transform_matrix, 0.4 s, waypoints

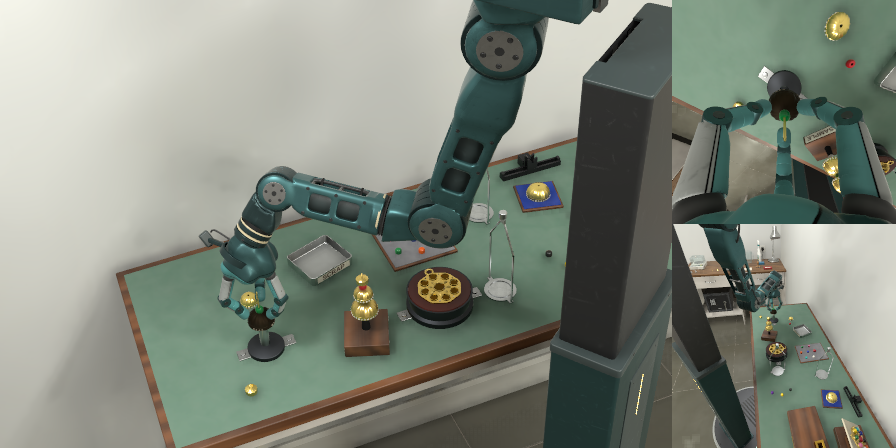R 448 180 929, 0 0 -100, -48 -88 0, 37, tips 0 -26 152, 23 13 152, -23 13 152. Base. Camera -452 1084 2179, 47 -60 -65, -82 -56 -8
matrix: 0.877 -0.480 -0.001 0.448 -0.480 -0.877 -0.002 0.180 0.000 0.002 -1.000 0.929; gripper: 0.037; thumb: 0.000 -0.026 0.152; index: 0.023 0.013 0.152; middle: -0.023 0.013 0.152
base: 0.000 0.000 0.000

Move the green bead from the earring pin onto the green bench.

matrix: 0.877 -0.481 -0.001 0.448 -0.481 -0.877 -0.001 0.180 0.000 0.002 -1.000 0.930; gripper: 0.023; thumb: 0.000 -0.018 0.152; index: 0.017 0.010 0.152; middle: -0.017 0.010 0.152
